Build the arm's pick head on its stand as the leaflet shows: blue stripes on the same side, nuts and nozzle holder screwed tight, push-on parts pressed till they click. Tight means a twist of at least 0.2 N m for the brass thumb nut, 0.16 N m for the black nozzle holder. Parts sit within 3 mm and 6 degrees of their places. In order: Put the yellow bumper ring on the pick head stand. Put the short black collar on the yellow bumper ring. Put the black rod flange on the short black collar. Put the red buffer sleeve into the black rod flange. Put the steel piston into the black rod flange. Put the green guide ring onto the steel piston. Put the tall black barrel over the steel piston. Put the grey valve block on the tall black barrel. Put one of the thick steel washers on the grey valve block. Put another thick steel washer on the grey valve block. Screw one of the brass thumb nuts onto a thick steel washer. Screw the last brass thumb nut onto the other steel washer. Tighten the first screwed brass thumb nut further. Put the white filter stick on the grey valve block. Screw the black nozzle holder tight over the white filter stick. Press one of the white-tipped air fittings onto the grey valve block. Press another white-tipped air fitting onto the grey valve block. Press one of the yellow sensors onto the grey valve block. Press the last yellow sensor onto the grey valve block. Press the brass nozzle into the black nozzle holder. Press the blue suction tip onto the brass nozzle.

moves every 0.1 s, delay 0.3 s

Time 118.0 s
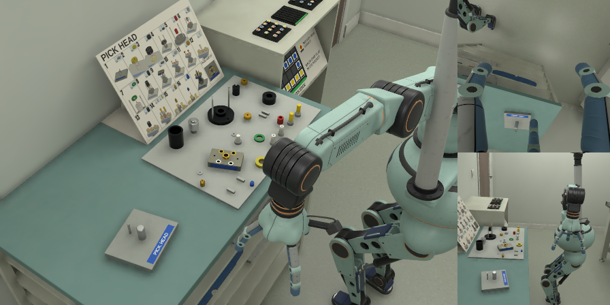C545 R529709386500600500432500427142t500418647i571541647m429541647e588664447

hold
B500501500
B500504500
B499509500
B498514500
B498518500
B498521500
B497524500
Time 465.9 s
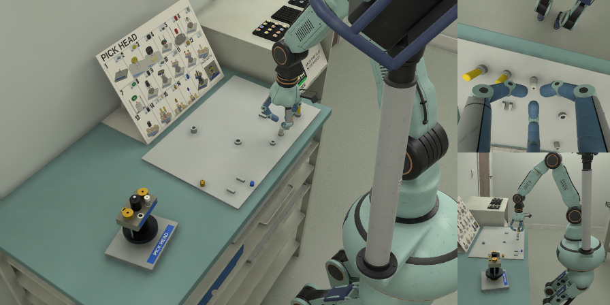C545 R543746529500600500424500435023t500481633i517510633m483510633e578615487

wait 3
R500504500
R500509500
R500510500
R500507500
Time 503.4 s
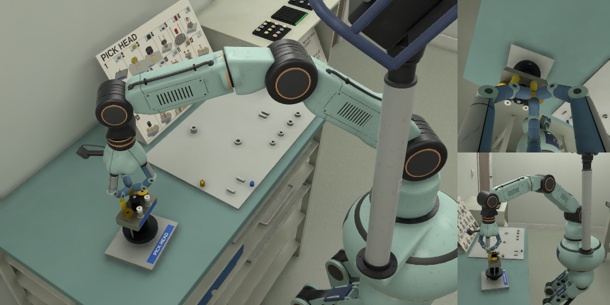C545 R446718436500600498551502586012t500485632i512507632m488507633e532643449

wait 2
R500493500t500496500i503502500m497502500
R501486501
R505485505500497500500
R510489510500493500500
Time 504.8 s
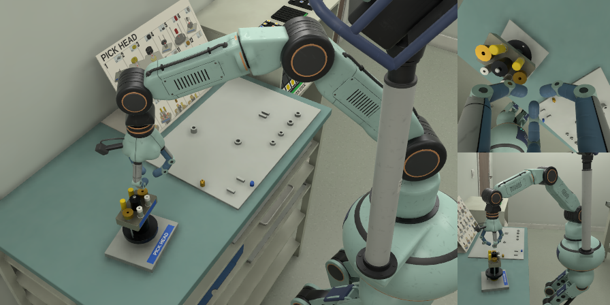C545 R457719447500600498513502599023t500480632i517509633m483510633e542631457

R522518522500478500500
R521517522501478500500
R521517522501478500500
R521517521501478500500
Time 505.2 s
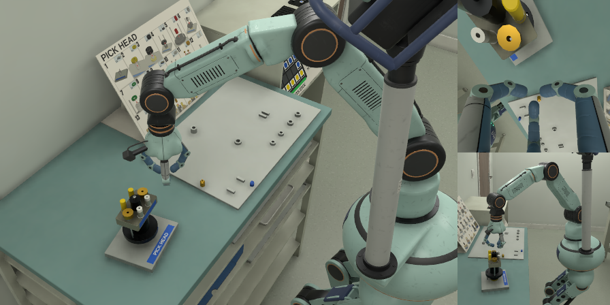C545 R466726456500600498483502599023t500480632i517509633m483510633e546628460

R521518521501478500500
R520517520501478500500
R516514516501479500500
R511513512501480500500
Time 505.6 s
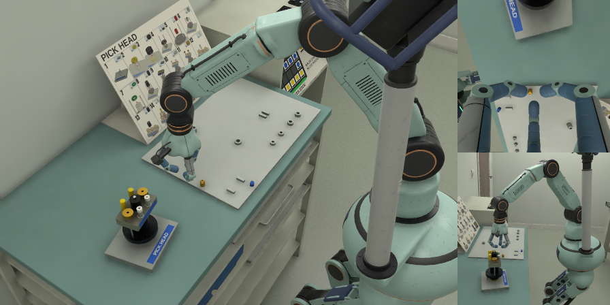C545 R475734466500600499451501587023t500480632i517509633m483510633e549625465

R509518510500488500500
R510524509
R507523507
R503515503
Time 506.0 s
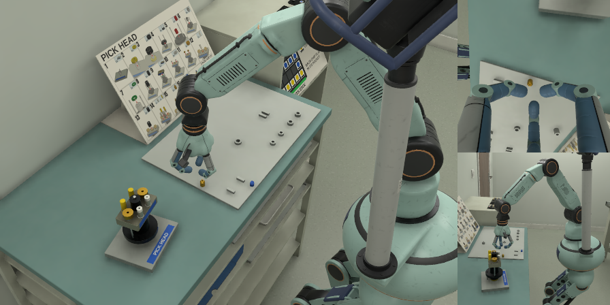C545 R482741473500600500426500567023t500480632i517509633m483510633e551624468

R501510500
R500506500
hold
hold
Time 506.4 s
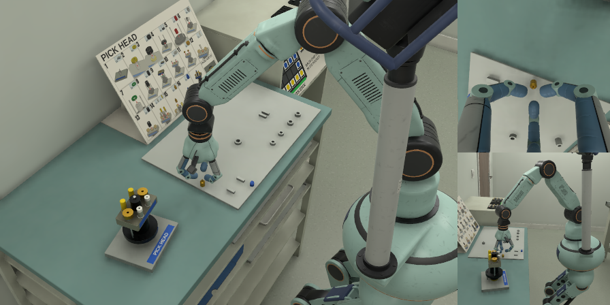C545 R485750476500600500424500565023t500480632i517509633m483510633e548627470

hold
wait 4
R500505500
R500510500500499500500
R500511500
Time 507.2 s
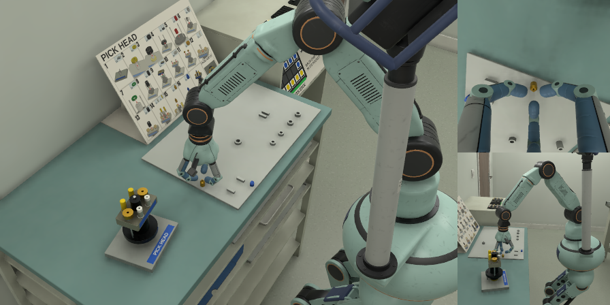C545 R485751476500600500424500565023t500480632i517509633m483510633e548627470

R500509500
R500506500
R500504500
hold
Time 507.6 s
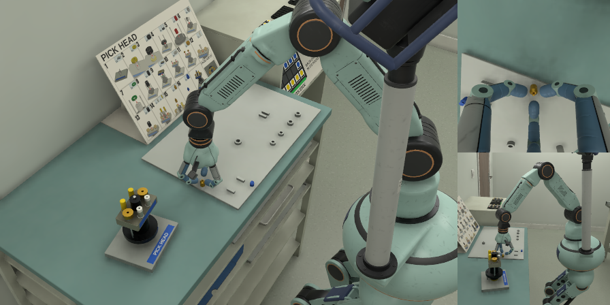C545 R485755476500600500424500565023t500480632i517509633m483510633e546630470

hold
hold
Rt500505500i496498500m505497500
hold
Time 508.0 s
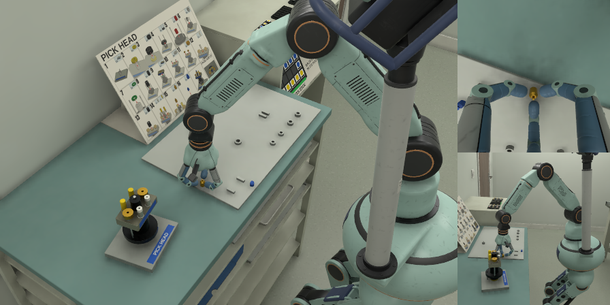C545 R485756476500600500424500565023t500480632i517509633m483510633e545630470

Rt500505500i496497500m505497500
Rt500504500i496497500m505497499
Rt500504500i496497500m505497499
Rt500499500i495498500m500499500
Rt500502498i496498497m504497497
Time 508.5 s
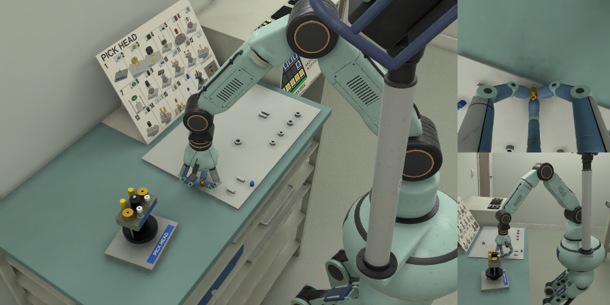C545 R485756476500600500424500565011t500486632i512507633m489507633e545630470

Ri496498496m505497496
R500497500t500503498
R500489499
R498478497t500503498
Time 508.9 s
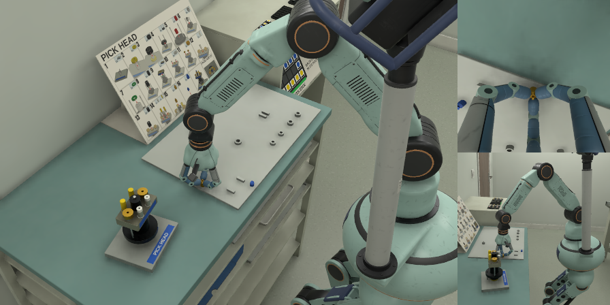C545 R485756476500600500424500565009t500487632i510505632m490506633e545630470

R495466494t500504498i496498497m506497496
R492462489500498500500i495497496m506496495
R489467486500493500500t500505497i494497496m507495495
R487475485500486499500i494496495m508495494
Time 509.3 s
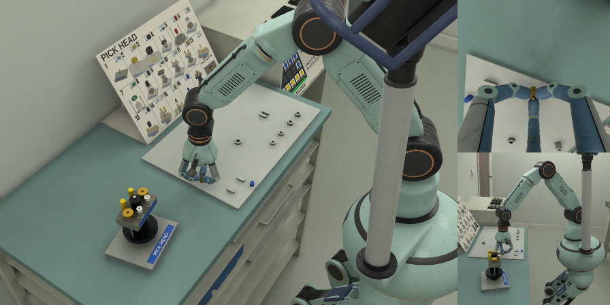C545 R484749475500600500424500565009t500487632i510505632m490506633e548628469

R488482485500481499500i493496495
R486483483500478500500t500506496i492496494m509494493
R484483478500477500500t500507496i492495494
R481482475500477500500t500507495i491495493m510493492
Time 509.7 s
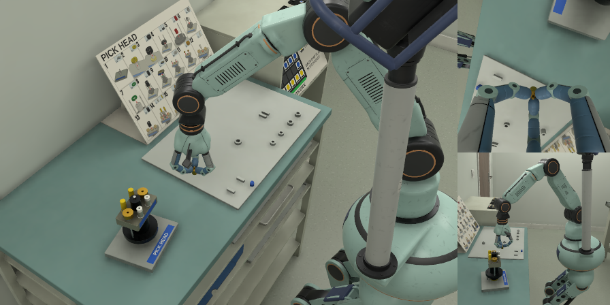C545 R479736469500600500415500553008t500487632i510505632m490506633e552624466

R479482474500477500500t500508495i490494493m511493491
R479481474500477500500t500508494i490494492m512492490
R480482474499477500500t500509494i489494492
R480482474499477500500i488493491m513492489
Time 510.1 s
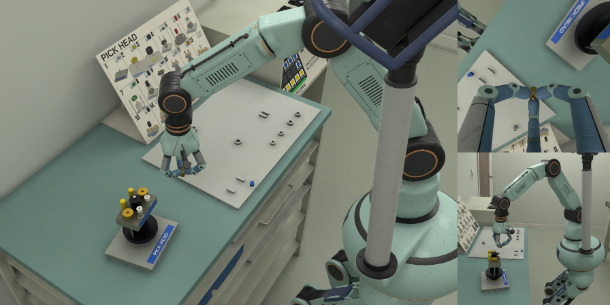C545 R471727458500600501401500516008t500487632i510505632m490506633e549625461

R480482474500478500500
R480481474500478500500t500510493i487492490m514491488
R480481474500477500500t500511492i487492489m515490487
R480482474500477500500
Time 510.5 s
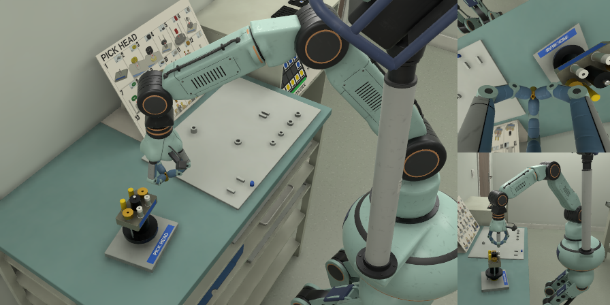C545 R463720448500600500401500486008t500487632i510505632m490506633e546627457

R479482474499477500500t500512492i486491488m516490486
R482485478499480500500t500512491i485491487m517489485
R487493484500484500500
R492501490500490501500
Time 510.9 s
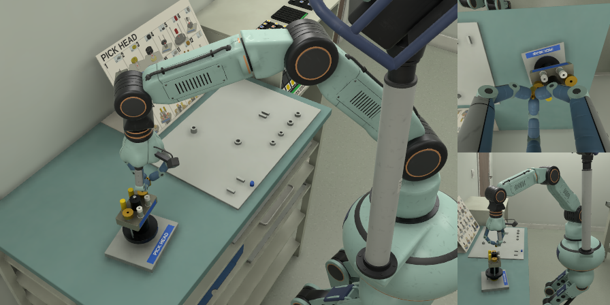C545 R454711435501600500414501449008t500487632i510505632m490506633e538635450

R495509494
R498511497500499500500
R499508499
R500504499
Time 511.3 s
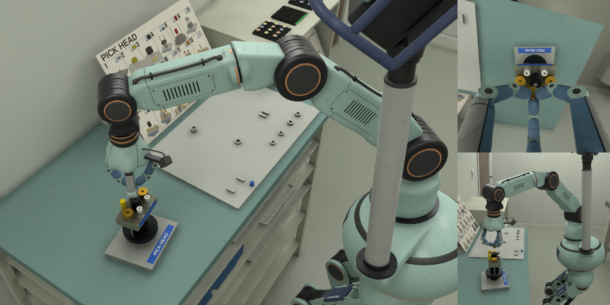C545 R450711429500600500423500436008t500487632i510505632m490506633e535639446

R500501500
hold
hold
hold
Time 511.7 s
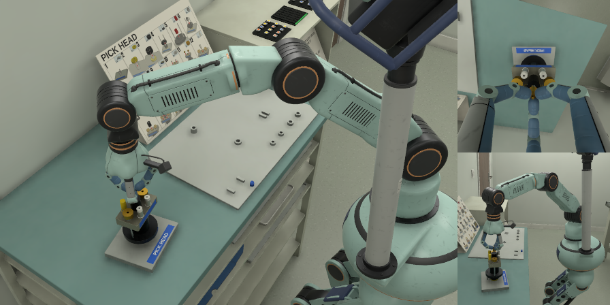C545 R449713429500600500423501436008t500487632i510505632m490506633e534640446

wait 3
R500501500
R499502499501500499500
R499503499
R500504500
R501505501
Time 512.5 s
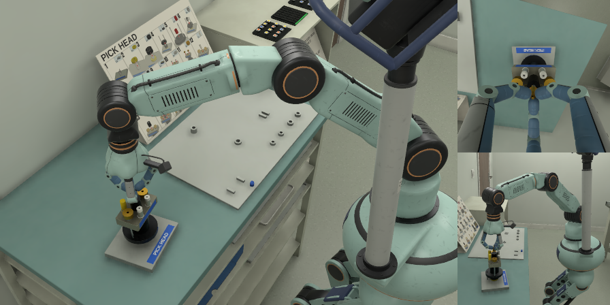C545 R449713429501600501423501436008t500487632i510505632m490506633e534641446

R500507500
R500509500
R500511500
R500511500
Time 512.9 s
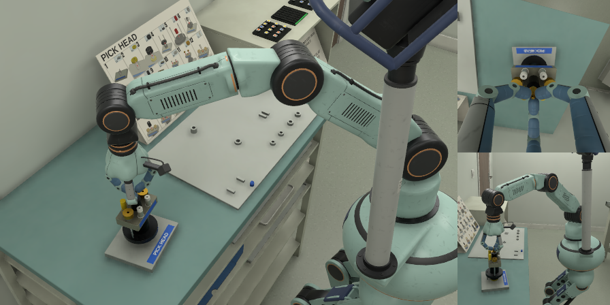C545 R449715429501600501423502436008t500487632i510505632m490506633e534641446

R500511500
R500509500i486490488m516489485
R500508500
R500504500
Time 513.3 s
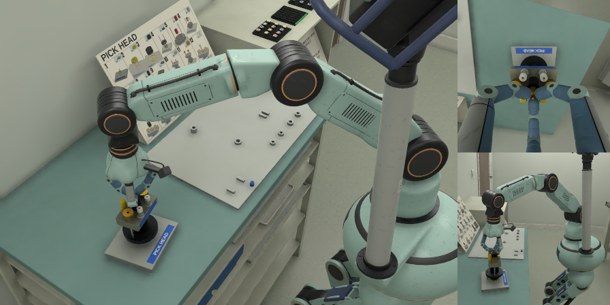C545 R449716429501600501423501436008t500487632i510505632m490506632e533641446

R500501500
R500498500
R500497500
hold
hold
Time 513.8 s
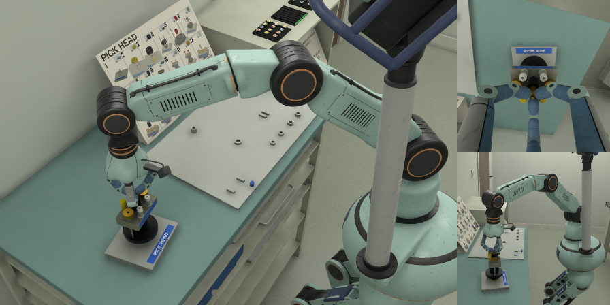C545 R449716429501600501423502436008t500487632i510505632m490506633e533641446

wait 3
Rt500511492i488492490m514490487
Rt500505497i495496496m506496495
Rt500499500i501500500m499500500
Rt500497500i503502500m497502500
Rt500496500i503502500
Rt500498500i503502500m496503500
Ri502502500
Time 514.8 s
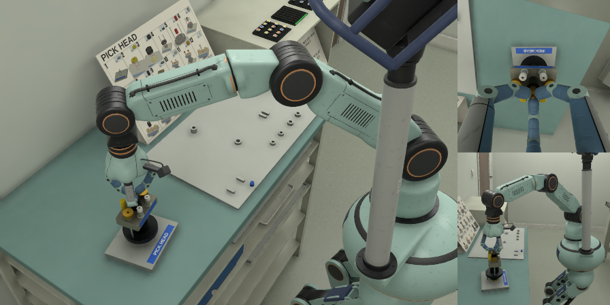C545 R449716429501600501423502436009t500486632i510505632m490505633e533641446

hold
hold
hold
R500493500t500498500i502501500m499501500
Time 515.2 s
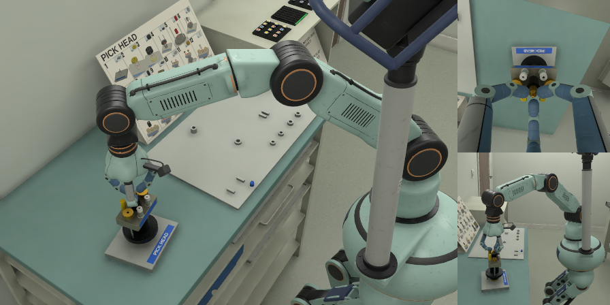C545 R449715429501600501423502436016t500483632i513507632m486508633e533641446

R502486501
R509485505500497500500
R518491511500494500500m499500500
R528504519500491500500
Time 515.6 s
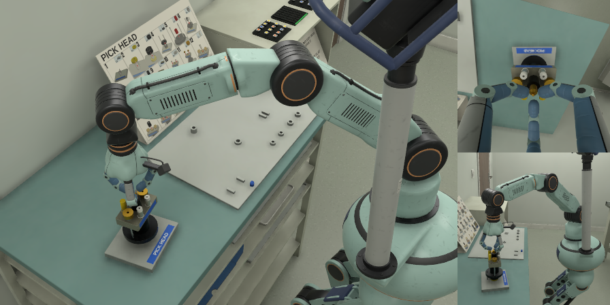C545 R449712429501600501423502436019t500482632i515509632m485509633e534640446

R535518524500489499500
R539524526500488499500
R540525526500487500500
R539523526500487500500
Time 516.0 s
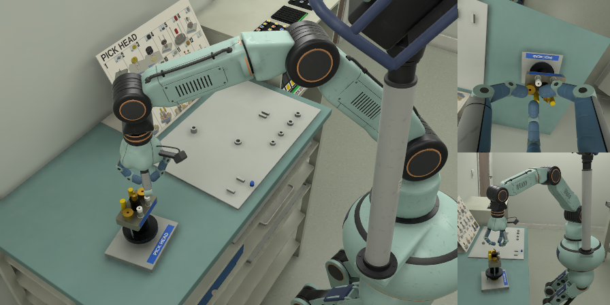C545 R460714437501600501432502427021t500482632i516509632m484509633e543630451

R538523525500488499500
R539525526500488499500
R540525526500487500500
R539524526500487500500
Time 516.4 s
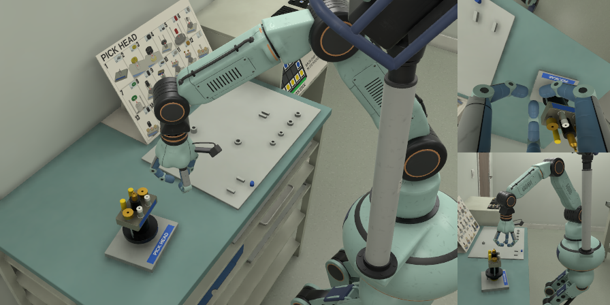C545 R475723447501600501445501416021t500482632i516509632m484509633e552622456

R538524525500488499500
R539525525500488499500
R539524526500488500500
R539524526500488500500
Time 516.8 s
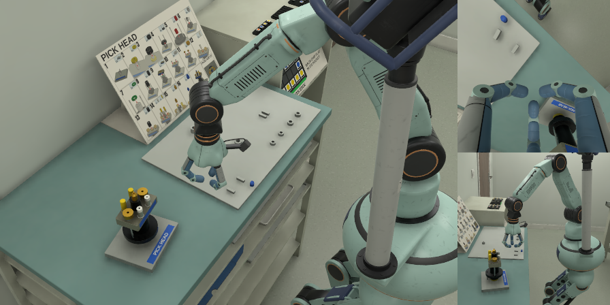C545 R494735460501600501465501406021t500482632i516509632m484509633e561617463

R538523525500488500500
R532520521500489500500
R525516516501491499500
R516513510501495499500
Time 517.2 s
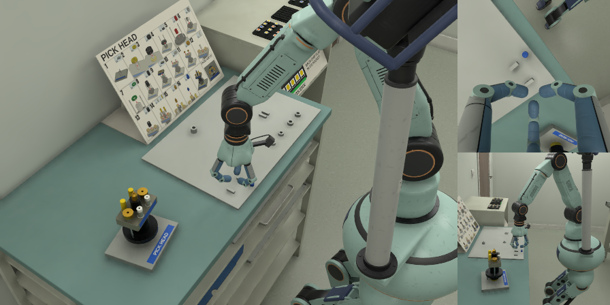C545 R511746471500600500483500402021t500482632i516509632m484509633e566615467

R508509505500498500500
R503506502
R501504501
hold
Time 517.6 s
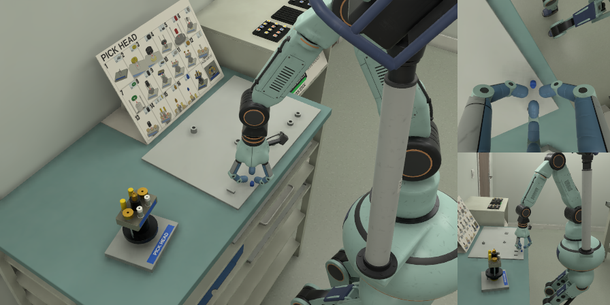C545 R519752476500600500491500400021t500482632i516509632m484509633e566615470

R500501500
hold
hold
hold
hold
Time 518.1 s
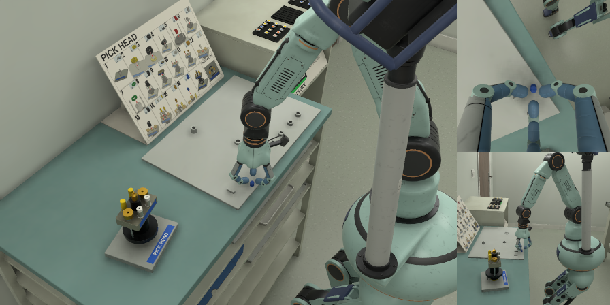C545 R519753476500600500491500400021t500482632i516509632m484509633e565616470

hold
R499504500
R499508500
R500510500
R500508501
R500505500
R500503500
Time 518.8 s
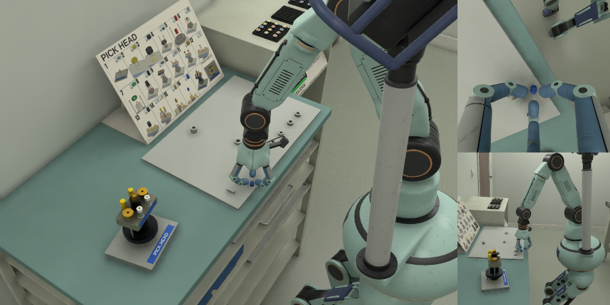C545 R519755476501600500491500400021t500482632i516509632m484509633e562617471

hold
R500501500
hold
hold
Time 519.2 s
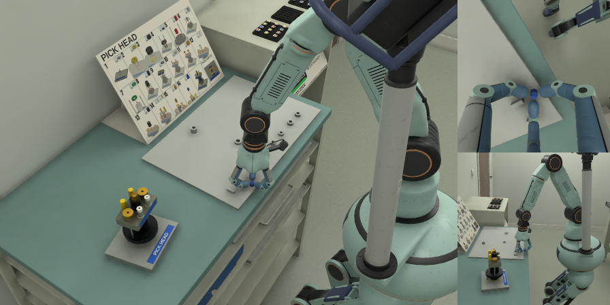C545 R519758476500600500491500400021t500482632i516509632m484509633e561618471

Rt500505500i496498500m505498500
hold
Rt500504500i496498500m505497500
Rt500504500i496498500m505497500
Rt500504500i496498500m504497500
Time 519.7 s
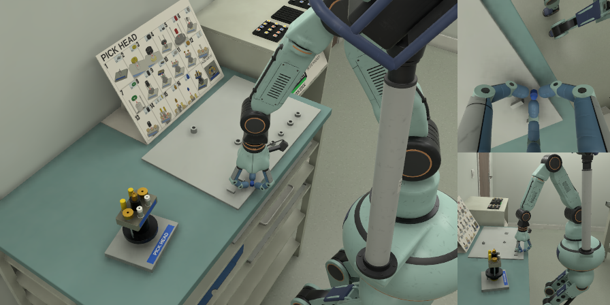C545 R519758476500600500491500400016t500484632i514508633m486508633e561618471

Rt500501500i498499500m501500499
Rt500502498i495497496m505497496
Rt500506495i491494492m510494492
R500499500t500505496i492495493m509495493
R499493499t500502499i496498497m504497497
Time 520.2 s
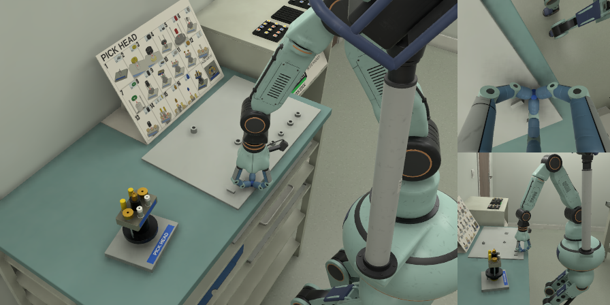C545 R519758476500600500491500400008t500488633i511506633m490506633e561618471

R497487498i495498497m504497497
R489483493500503500500t500503498i494497496m505497496
R479481487500507500500m506497496
R470479480500510500500t500504497i493496495m507496495
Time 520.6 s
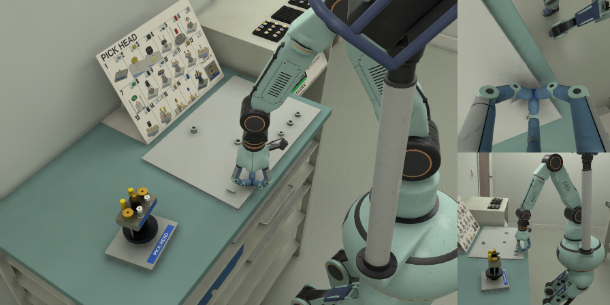C545 R518755476500600500491500400006t500488632i510506632m491505632e563617470

R464477476500512500500t500505497
R462476475500512500500t500505496i492496494m508495494
R462475475500512500500t500506496i491495493
R462475475499513500500m509495493
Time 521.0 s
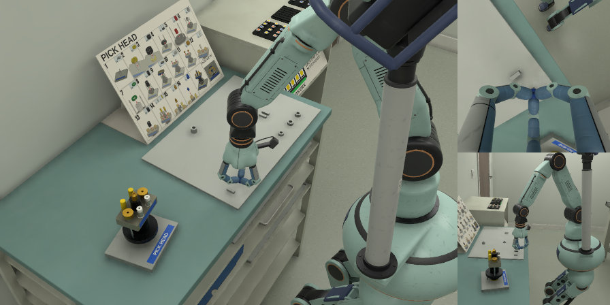C545 R506745468500600501478501403006t500488632i510505632m491505632e563616466

R462475475499513500500t500507495i490495492
R461475474499512500500i489494492m510494492
R462476475500512501500t500508495i488494491m511493492
R462476475500512501500
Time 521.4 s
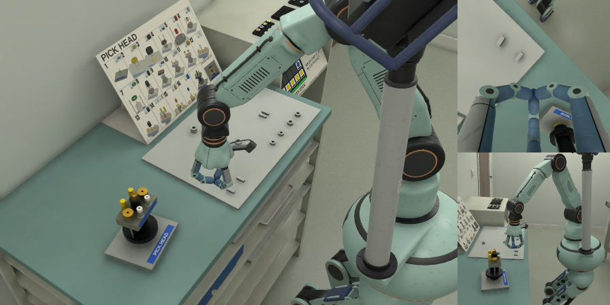C545 R492736458501600501461501408006t500488632i510505632m491505632e560617463

R461475475500512500500t500507495i490494492m510494493
R461475475499512500500t500508494i488494491m511494491
R462476475499512501500i488493490m512493490
R462476475500512501500
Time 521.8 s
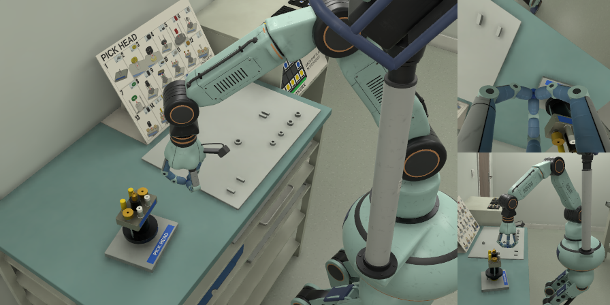C545 R473723445501600501443501418006t500488632i510505632m491505632e551623456

R464476476500512501500
R468480479500511501500
R475485484499508500500
R484495490499505500500
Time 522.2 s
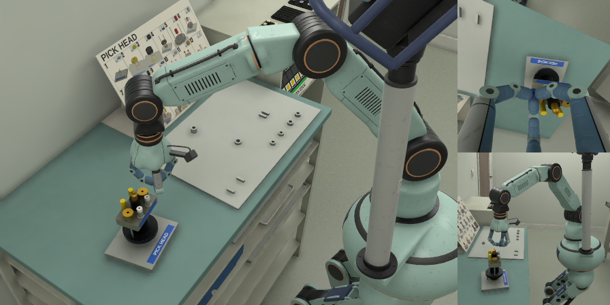C545 R459714436501600501431501428006t500488632i510505632m491505632e544629452

R491502495
R496505498t500507495i490495492m509494492
R499505500t500506496i492496494m507495494
hold
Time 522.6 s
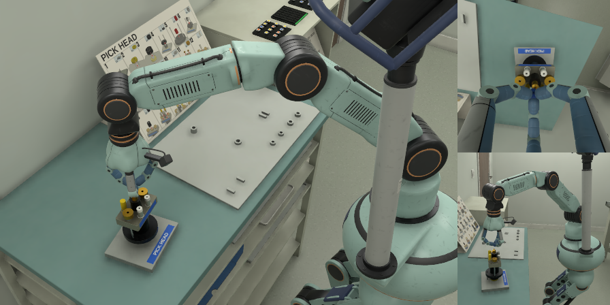C545 R450709429501600500423500436006t500488632i510505632m491505632e535639446

hold
hold
hold
hold
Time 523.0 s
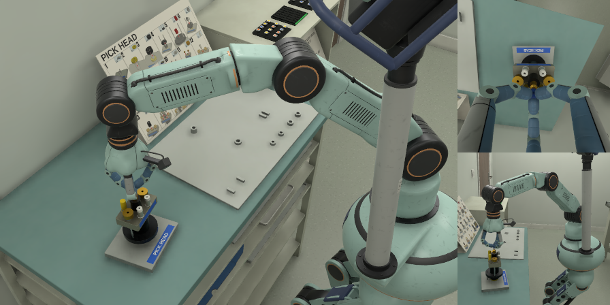C545 R449711429500600500423500436006t500488632i510505632m491505632e534640446

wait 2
R500501500501500501500
R499502499502500501500
R499503499
R499504500
R500505501
R500506500t500506495i491495493m508495493
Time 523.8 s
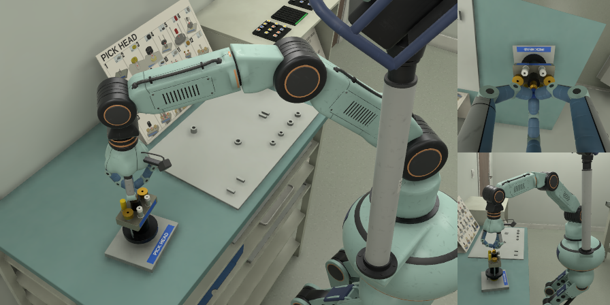C545 R449711429499600501423500436006t500488632i510505632m491505632e535640446

R500507500t500507495i490494493m509494493
R500509500t500508494i489493491m511494492
R500509500i488493491m511493492
R500508500
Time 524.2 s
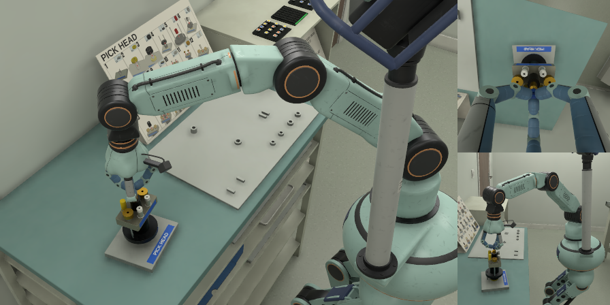C545 R449712429499600501423500436006t500488631i510505632m491505632e535640446

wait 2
R500503500
R500500500
R500499500
R500498500t500507495i490494493m509495493
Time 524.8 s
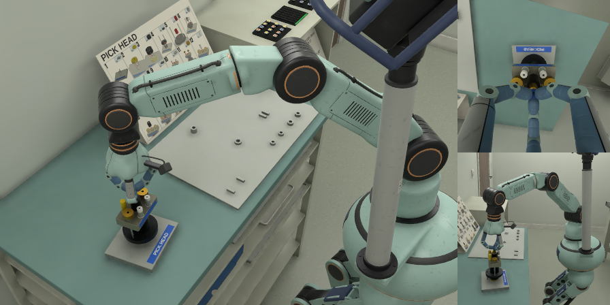C545 R449713429499600501423500436006t500488631i510505632m491505632e535640446

Rt500506496i492496494m507496495
R500498500i491495493m508495494
Rt500508495i490494492m509495493
Rt500509494i489494491m511494492
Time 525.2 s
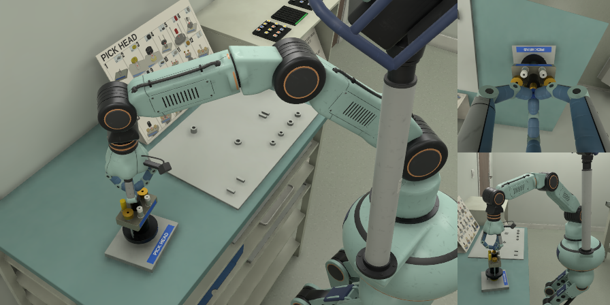C545 R449713429499600501423500436006t500488632i510505632m491505632e534640446

Rt500509493i488493490m511494491
Rm511493491
hold
hold
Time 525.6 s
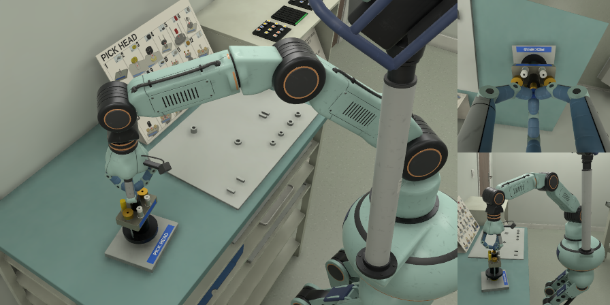C545 R449713429499600501423500436006t500488632i510505632m491505633e534640446

R500500500
R500501500
R500502500t500507494i490494492m509494492
R500503500t500506495i492495493m507495494
Rm508495494
Rt500508495i490494493m509495493
R500501500t500509494i489494492m510494492
R500500500i488493491m511494492
Rt500508495i490494493m509495493
hold
Rt500506496i492495494m507496495
R500500500
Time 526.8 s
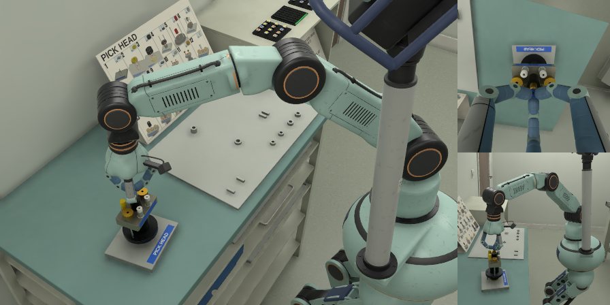C545 R449713429499600501423500436006t500488632i510505632m491505632e534640446

hold
hold
Rt500503498i496498497m504498497
Rt500500499i499500500m501500500
Rt500498500i502501500m498501500
Rt500495500i504502500m496502500
Rt500488502i510506500m489507500
Rt500481502i517510501m482511501
Ri514509502
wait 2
